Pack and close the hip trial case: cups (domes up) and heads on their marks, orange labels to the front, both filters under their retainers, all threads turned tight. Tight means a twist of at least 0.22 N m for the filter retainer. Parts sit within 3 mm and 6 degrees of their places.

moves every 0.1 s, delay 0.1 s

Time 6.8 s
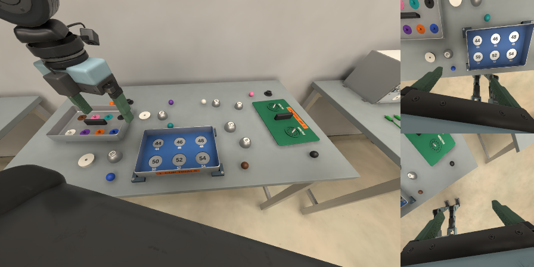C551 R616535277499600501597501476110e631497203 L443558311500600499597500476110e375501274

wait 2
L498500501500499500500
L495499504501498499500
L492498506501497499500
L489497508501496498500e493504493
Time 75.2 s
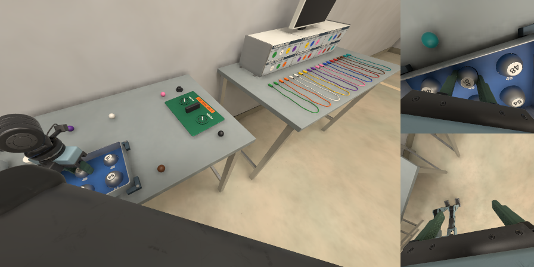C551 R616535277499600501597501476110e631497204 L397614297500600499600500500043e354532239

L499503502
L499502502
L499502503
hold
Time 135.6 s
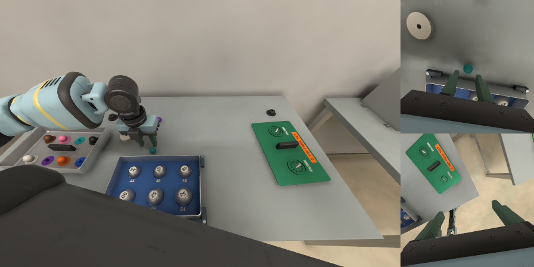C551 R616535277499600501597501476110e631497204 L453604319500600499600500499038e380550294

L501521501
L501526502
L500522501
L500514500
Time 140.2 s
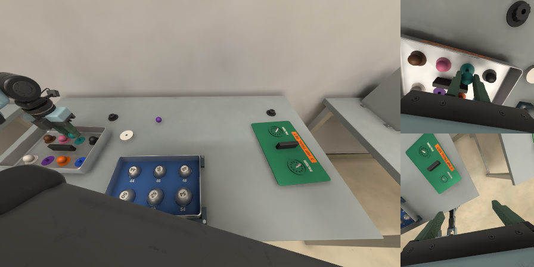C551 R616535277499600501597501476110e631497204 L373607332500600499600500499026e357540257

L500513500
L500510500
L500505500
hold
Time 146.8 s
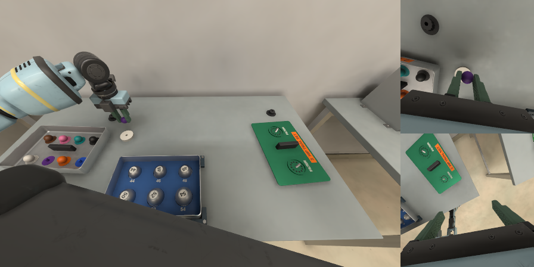C551 R616535278499600501597501476110e631497204 L419600345500600499600500499026e372550285

L447501470
L448501470
L449500471
L448500471
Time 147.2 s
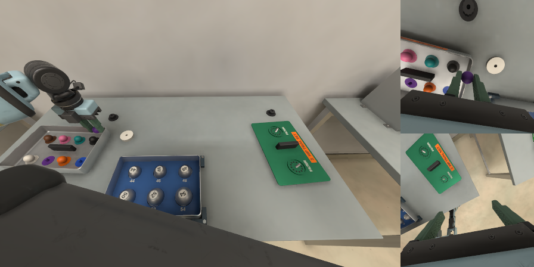C551 R616535278499600501597501476110e631497204 L397600332500600499600500499026e359543265

L448500471e489481457
L448500470e492484457
L449500470e495486460
L452503473
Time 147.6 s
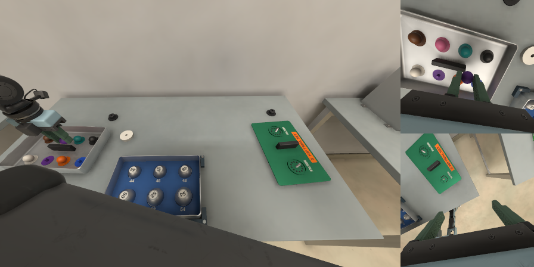C551 R616535277499600500597501476110e631497203 L374599318500600499600500499026e354534245

L457506476
L473511485
L488514493
L497509498
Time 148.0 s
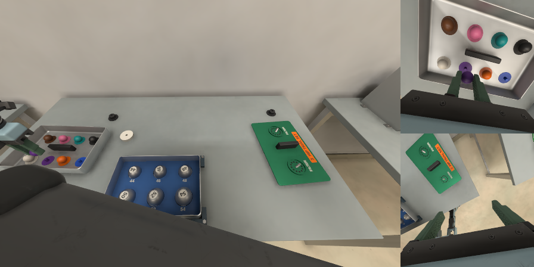C551 R616535277499600501597501476110e631497204 L357602309500600499600500500026e354530234

L500503500
hold
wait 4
L501500501
hold
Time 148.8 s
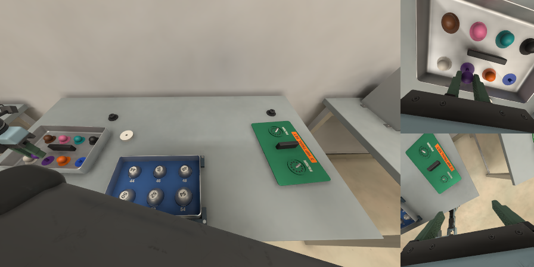C551 R616535277499600501597501476110e631497204 L356605308500600499600500500026e354529234

hold
hold
L499505500
L499511501
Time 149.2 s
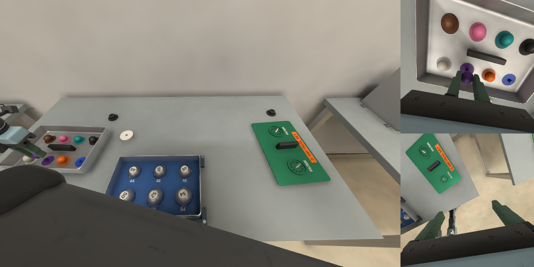C551 R616535277499600501597501476110e631497204 L356605308500600499600500500026e354530234

L500515501
L500515501
L499512500
L500510500
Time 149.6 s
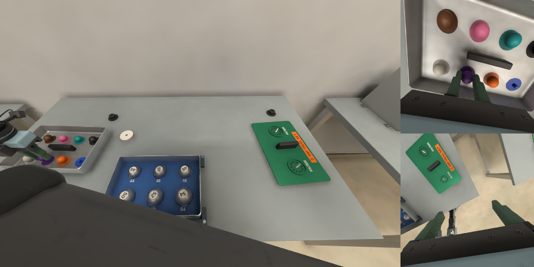C551 R616535277499600501597501476110e631497204 L356611308500600499600500500026e354530236

L500506500
hold
hold
L500500500
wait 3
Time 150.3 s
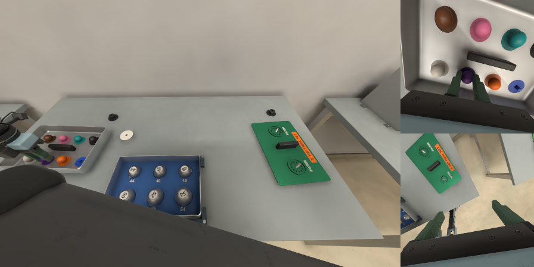C551 R616535277499600501597501476110e631497204 L356612308500600499600500500026e354530236

L500500500500500500510
L500500500500500500509
hold
hold
L500498500
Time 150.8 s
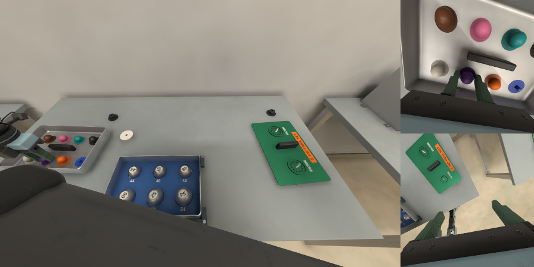C551 R616535277499600501597501476110e631497204 L356612308500600499600500500035e354530236

L500494501
L500486501
L500476500499500499500
L500472499
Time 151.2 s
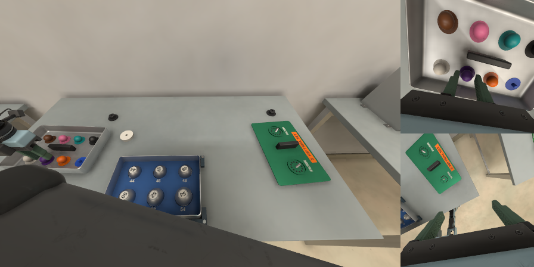C551 R616535277499600501597501476110e631497204 L356609309500600499600500500035e354530236

L500477499500500500500
L500486500
L500494500
hold
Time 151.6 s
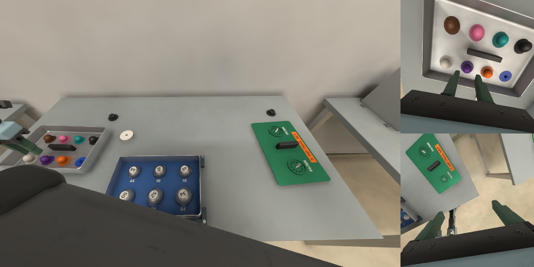C551 R616535277499600501597501476110e631497204 L356600308500600499600500499035e354528234

hold
hold
B500499506
B499498518
B497497532
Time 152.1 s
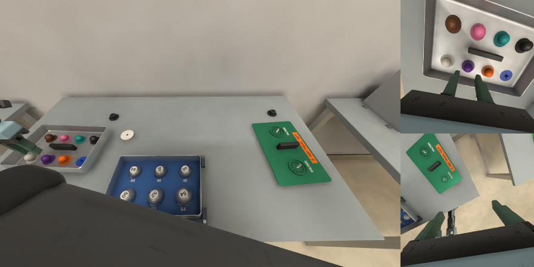C551 R616535277499600501597501476110e631497203 L356600308500600499600500499035e354528234

B496496545
B496494556
B496493565
B496492571
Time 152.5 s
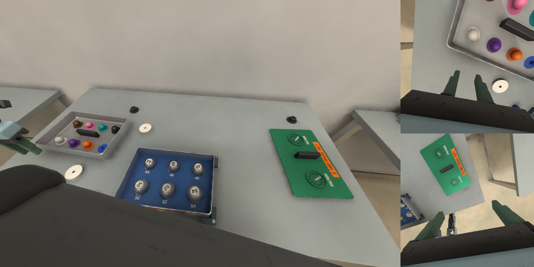C551 R616535277499600500597501476110e631497201 L356600308500600499600500499035e355528237

B495492573
B495493572
B495493568
B496494561
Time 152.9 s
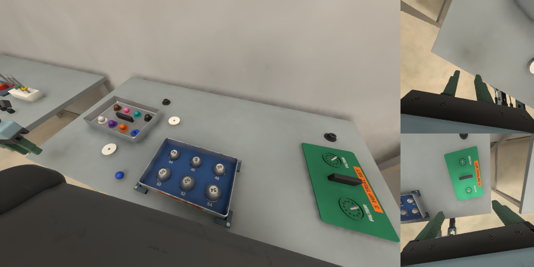C551 R616535277499600500597501476110e630497201 L356599308500600499600500499035e355528238

B497495552
B498496539
B498497526
B499499512
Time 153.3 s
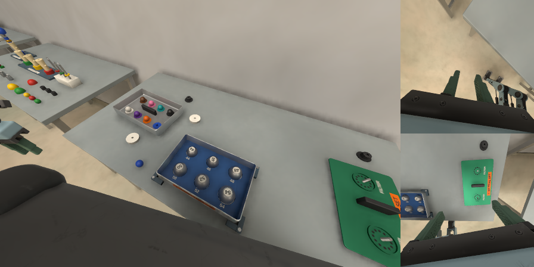C551 R616535277499600500597501476110e630497202 L356599308500600499600500499035e354528235

hold
hold
hold
hold
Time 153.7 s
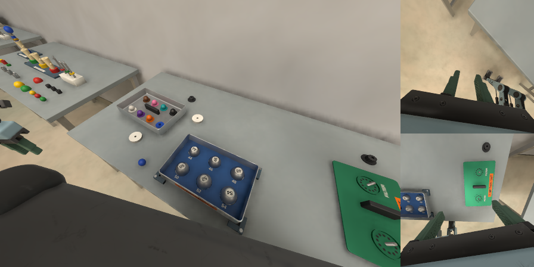C551 R616535277499600500597501476110e631497203 L356600308500600499600500499035e354528233

hold
L506498500
L514497500
L529497499500501500500
L544499498500502500500
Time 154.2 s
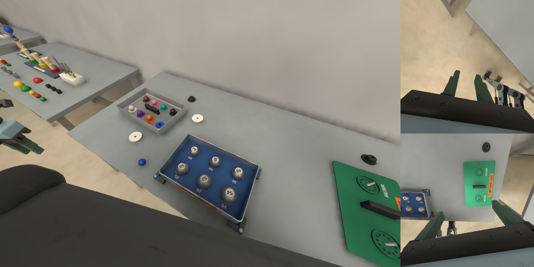C551 R616535277499600501597501476110e631497204 L359599308500600499600500499035e354528234

L553500498500503500500
L556500499500502500503
L557500499500502500500e500512520
L558501498500502499500
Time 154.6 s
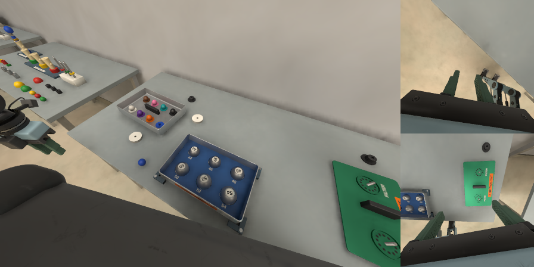C551 R616535277499600501597501476110e631497204 L381598308500600499600500496038e354529237

L558500499500502499500
L558500498499503500500
L558500498500503500500
L559501498
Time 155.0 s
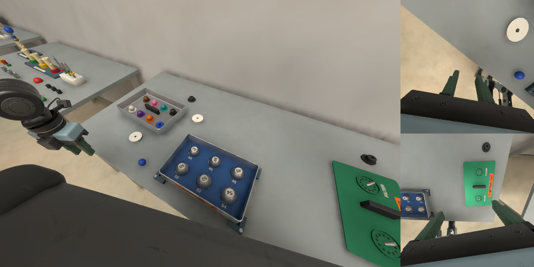C551 R616535278499600500597501476110e631497204 L406599307500600499600500493038e355536251

L558500499500502499500
L558501498500502499503
L554503499500502500500e528523549
L547506499500502500500
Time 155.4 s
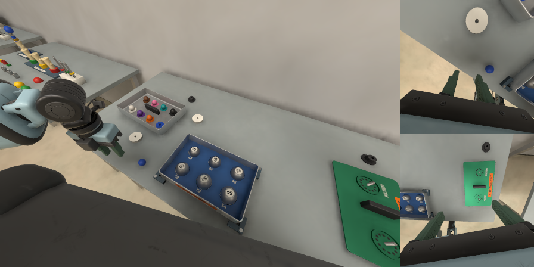C551 R616535277499600500597501476110e631497204 L431599306500600499599500489041e363547272

L529510499
L512514499
L502509500
L500503500
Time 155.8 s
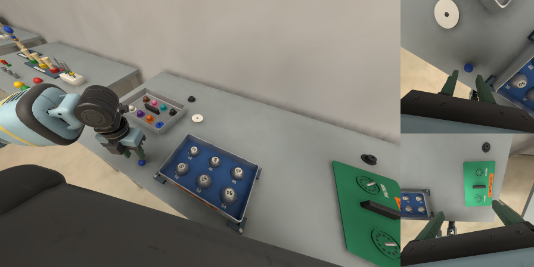C551 R616535277499600500597501476110e631497204 L445603306500600499599500488041e372553284

hold
hold
L501506500
L501513501
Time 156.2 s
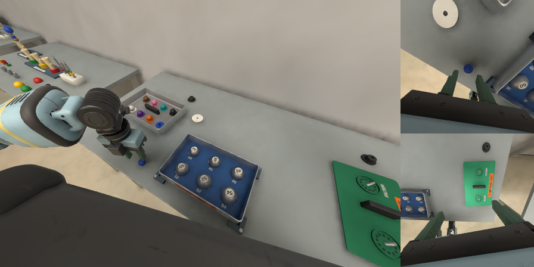C551 R616535277499600501597501476110e631497204 L445604306500600499599500488041e372554284

L501521502
L502526501
L501522500
L500514500
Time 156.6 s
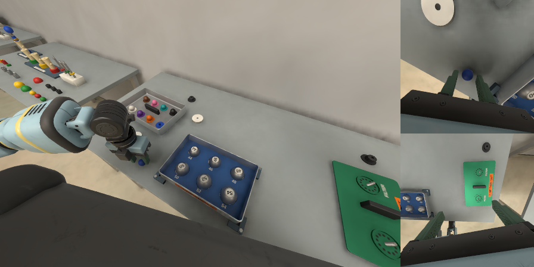C551 R616535277499600501597501476110e631497204 L446613306500600499599500488041e372557284

L500506500
hold
hold
L500500500500500500460
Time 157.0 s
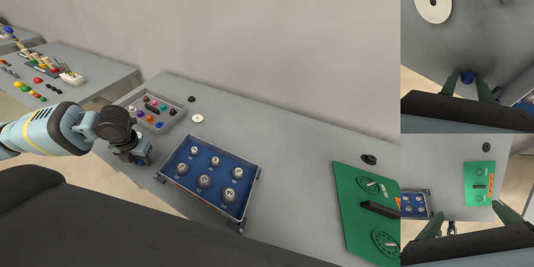C551 R616535277499600501597501476110e631497204 L446616306500600499599500488041e372558283

hold
hold
hold
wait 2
L500491501
